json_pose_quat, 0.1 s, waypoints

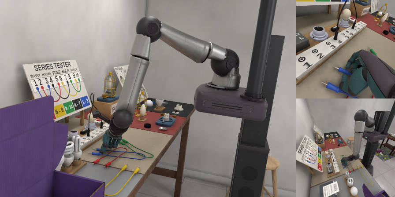R 513 167 1, 34 10 -94, 29 -96 0, 9, tips 17 30 107, 18 64 108, 7 43 74, -10 40 66, -22 39 60. Base. Camera 14 1291 506, 26 -94 -21, -95 -29 9
{"arm": {"position": [0.513, 0.167, 0.001], "rotation": [0.025, -0.973, -0.142, -0.179], "gripper": 0.009, "thumb": [0.017, 0.030, 0.107], "index": [0.018, 0.064, 0.108], "middle": [0.007, 0.043, 0.074], "ring": [-0.010, 0.040, 0.066], "little": [-0.022, 0.039, 0.060]}, "base": [0.000, 0.000, 0.000]}

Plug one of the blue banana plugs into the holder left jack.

{"arm": {"position": [0.513, 0.167, -0.003], "rotation": [0.023, -0.974, -0.136, -0.181], "thumb": [0.017, 0.029, 0.107], "index": [0.017, 0.064, 0.108], "ring": [-0.010, 0.040, 0.065], "little": [-0.021, 0.039, 0.059]}}
